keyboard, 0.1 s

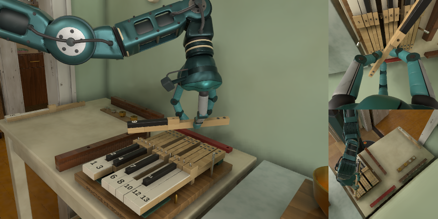R 90 219 561, 5 98 19, -17 -18 97, 23, tips 0 -11 154, 21 12 152, -21 12 153. Base. Camera 358, 2 33 94, 100 -6 0

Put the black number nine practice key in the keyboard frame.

> a4 f2 s1 k2 q7 x15
